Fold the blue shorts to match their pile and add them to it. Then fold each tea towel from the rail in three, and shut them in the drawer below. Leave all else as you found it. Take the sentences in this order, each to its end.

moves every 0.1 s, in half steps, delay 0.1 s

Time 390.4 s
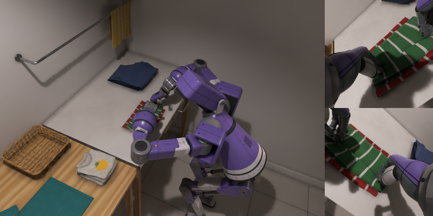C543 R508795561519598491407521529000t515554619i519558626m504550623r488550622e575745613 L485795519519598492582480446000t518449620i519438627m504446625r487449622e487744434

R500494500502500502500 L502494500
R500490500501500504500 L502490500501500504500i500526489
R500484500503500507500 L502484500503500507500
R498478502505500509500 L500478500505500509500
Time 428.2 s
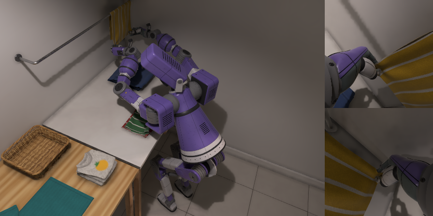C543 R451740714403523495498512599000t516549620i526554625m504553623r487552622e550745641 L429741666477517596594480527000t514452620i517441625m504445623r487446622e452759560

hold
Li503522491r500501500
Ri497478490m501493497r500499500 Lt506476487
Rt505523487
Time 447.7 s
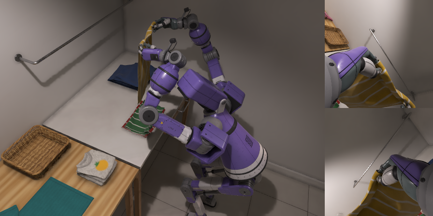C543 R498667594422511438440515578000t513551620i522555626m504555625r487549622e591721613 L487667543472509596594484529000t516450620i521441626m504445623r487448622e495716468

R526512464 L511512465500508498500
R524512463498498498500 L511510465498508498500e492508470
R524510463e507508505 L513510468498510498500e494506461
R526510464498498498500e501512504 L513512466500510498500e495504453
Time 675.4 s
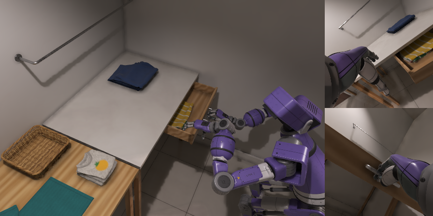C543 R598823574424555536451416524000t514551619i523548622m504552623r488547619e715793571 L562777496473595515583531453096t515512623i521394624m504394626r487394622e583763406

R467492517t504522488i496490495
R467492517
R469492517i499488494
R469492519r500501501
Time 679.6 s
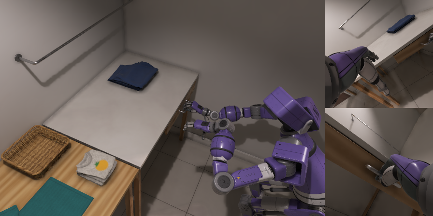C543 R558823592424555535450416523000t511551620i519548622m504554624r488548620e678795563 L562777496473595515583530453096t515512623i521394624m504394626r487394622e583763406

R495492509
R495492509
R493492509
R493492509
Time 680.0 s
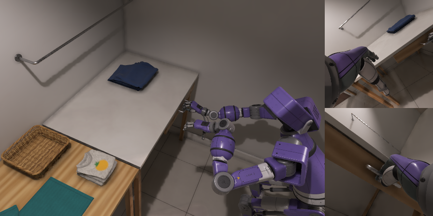C543 R557823593424555535450416523000t511551620i519548622m504554624r488548620e676795562 L562777496473595515583530453096t515512623i521394624m504394626r487394622e583763406

R495494509
R495492509
R493492509t502522487
R491492509
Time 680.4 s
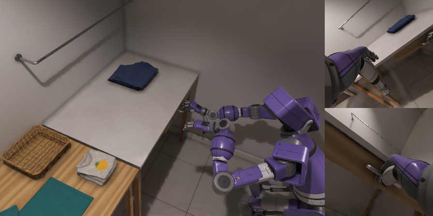C543 R555823594424555536450416523000t511551620i519547622m504554624r488548620e674794562 L562777496473595515583530453096t515512623i521394624m504394626r487394622e583763406

R491492507t508523487
R493490507
R491490507
R500500500500500500500
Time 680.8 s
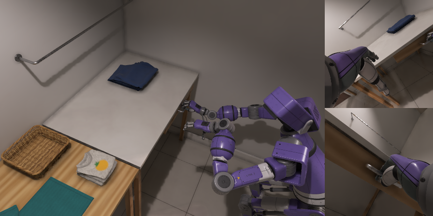C543 R555823594424555536451416523000t511550620i519547622m504553623r488548620e673794561 L562777496473595515583531453096t515512623i521394624m504394626r487394622e583763406

Rt508523487
hold
hold
hold
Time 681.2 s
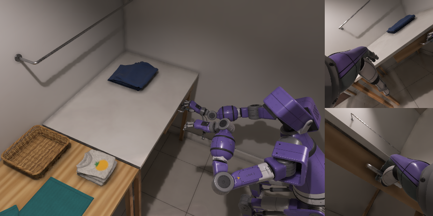C543 R555823594424554536451416523000t511551620i519547622m504554624r488548620e673794561 L562777496473595515583530453096t515512623i521394624m504394626r487394622e583763406

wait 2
R500496500t508519490i501491495m501494497r500502500
R502494498t506505498i501499499m501498499r500506501
R505492497t505488503i502509502m500504501r499511501
R507492497t504485505i501510504
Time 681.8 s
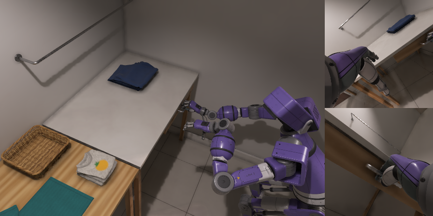C543 R555823594424554536451416523000t511550620i520548622m504554624r488552621e673794561 L561777496473595515583530453096t515512623i521394624m504394626r487394622e583763406

R507492497t505478505i501515503m500508501r500509501
R508496499t506481505i501510503m501504501r500504500
R507500497t502489501i501508501m500507501r500507500
R507498497t499499500i500503500m500502500r500502500
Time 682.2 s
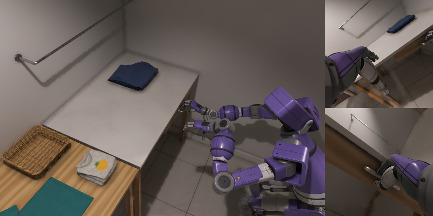C543 R556821593424554536451416523017t516529625i521561625m504561625r487561621e675794562 L562777496473595515583531453096t515512623i521394624m504394626r487394622e583763406

R509494495t499497499i500507500m500506500r500506500
R509494497t499501500i500501500m500501500r500501500
R511492496t500495500i500506500m500506500r500506500
R513492494t500499500i500502500m500502500r500502500
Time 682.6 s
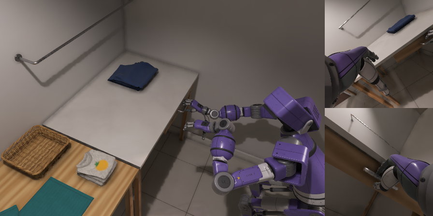C543 R558820592424555536451416523025t515526625i521567626m504567625r487567621e678795564 L562777496473595515583530453096t515512623i521394624m504394626r487394622e583763406

R515490494t500493500i500507500m500507500r500507500
R513490492t500499500i500501500m500501500r500501500
R518488491t500494500i500506500m500506500r500506500
R522486489t500499500i500501500m500501500r500501500
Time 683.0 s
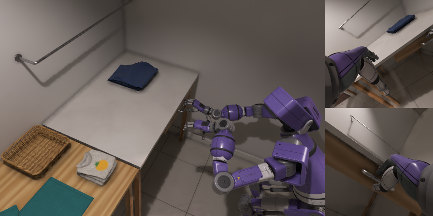C543 R561818591424555536451416523035t515522625i521572626m504572625r487572622e683795566 L562777496473595515583530453096t515512623i521394624m504394626r487394622e583763406

R524484490t500493500i500506500m500507500r500507500
R522482489t500499500i500501500m500501500r500501500
R526480488t500494500i500506500m500506500r500506500
R530478487t500499500i500501500m500501500r500501500
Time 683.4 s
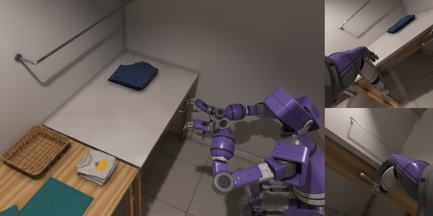C543 R567814588424555536451416523044t515518625i521576626m504577626r487577622e689794568 L562777496473595515583530453096t515512623i521394624m504394626r487394622e583763406

R534476487t500493500i500506500m500506500r500506500
R535474485t500498500i500501500m500501500r500501500e533482519
R535474485t500494500i500506500m500506500r500506500e533480519
R535474485t500498500i500502500m500502500r500502500e532482517
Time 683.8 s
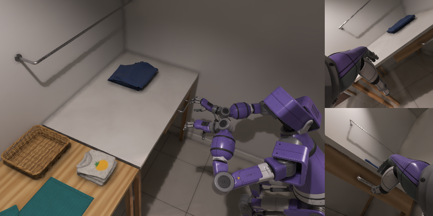C543 R574808585424555536451416523053t515513625i521581626m504581626r487581622e697791572 L562776496473595515583531453096t515512623i521394624m504394626r487394622e583763406

R535476485498500498500t500493500i500507500m500507500r500507500
R535476485497500495500t500498500i500502500m500502500r500502500
R537476484497500493500t500493500i500507500m500506500r500507500
R537476484t500497500i500503500m500503500r500503500
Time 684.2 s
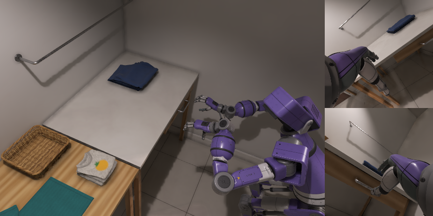C543 R581804582425557535449418524063t515508625i521586626m504586626r487586622e702788575 L562777496473595515583530453096t515512623i521394624m504394626r487394622e583763406

R537476484499500496500t500492500i500508500m500508500r500508500
R537474485497500493500t500496500i500503500m500504500r500504500
R537474485497500493500t500492500i500508500m500508500r500508500
R535476485497500495500t500495500i500504500m500504500r500504500
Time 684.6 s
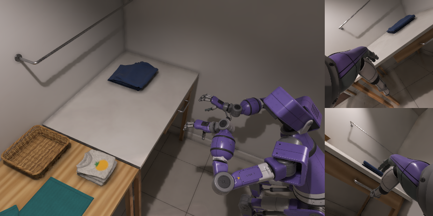C543 R589799579428560534445420526077t515501625i521593626m504593626r487594622e709783578 L562777496473595515583530453096t515512623i521394624m504394626r487394622e583763406

R528482488t500492500i500506500m500508500r500508500e520476511
R522486491t500496499i500504499m500505499r500504500
R517488493t501495499i500506499m500506500r500506500
R517488493
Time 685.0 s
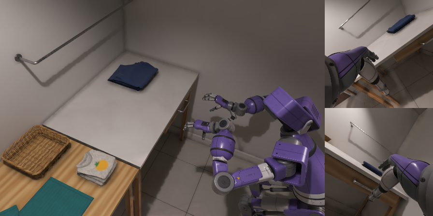C543 R595795576429562534444421527094t515492624i521602625m504602625r487602622e714778580 L562777496473595515583530453096t515512623i521394624m504394626r487394622e583763406

R517490493t500495499i500504499m500505500r500505500
R517490493
hold
R502498498
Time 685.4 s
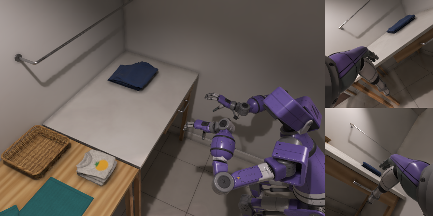C543 R598793575429562533444421527096t515488623i522605624m503606625r487607622e717777580 L562777496473595515583531453096t515512623i521394624m504394626r487394622e583763406

R500500500500500498500
hold
hold
hold
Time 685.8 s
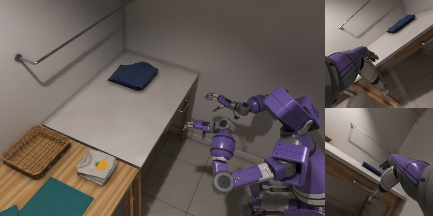C543 R599793575429562534444422527096t515487623i522606624m503607625r487607622e717776580 L562777496473595515583530453096t515512623i521394624m504394626r487394622e583763406

hold
hold
hold
hold
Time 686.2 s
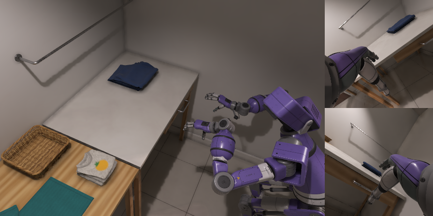C543 R599793575429562534444422527096t515487623i522606624m503607625r487607622e717776580 L562777496473595515583530453096t515512623i521394624m504394626r487394622e583763406

hold
hold
hold
hold
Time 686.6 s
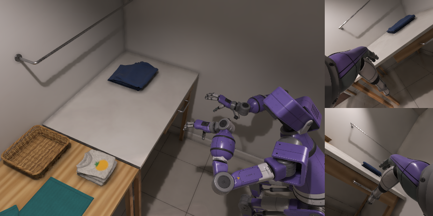C543 R599793575429562534444422527096t515487623i522606624m503607625r487607622e717776580 L562777496473595515583530453096t515512623i521394624m504394626r487394622e583763406

done
